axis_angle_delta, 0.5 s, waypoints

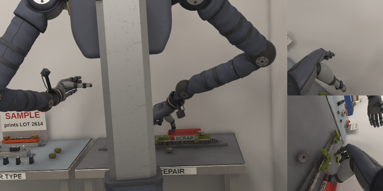R 410 -132 73, 54 -9 -84, 17 99 0, 51, tips 15 2 124, 15 92 125, 6 44 74, -10 40 66, -21 39 60. L 457 159 278, 39 -92 6, -91 -40 -11, 96, tips 15 12 123, 21 -106 124, 4 -106 125, -13 -107 122, -28 -104 102. Camera -1419 22 527, 98 -5 -17, -6 -100 -6

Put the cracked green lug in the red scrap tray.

right position: 0.1 0.0 -1.0; rotation: 0.06 -0.99 0.11 0.2; gripper: 5.1; thumb: 0.0 0.0 0.0; index: 0.0 0.0 0.0; middle: 0.0 0.0 0.0; ring: 0.0 0.0 0.0; little: 0.0 0.0 0.0
left position: 0.0 0.0 0.0
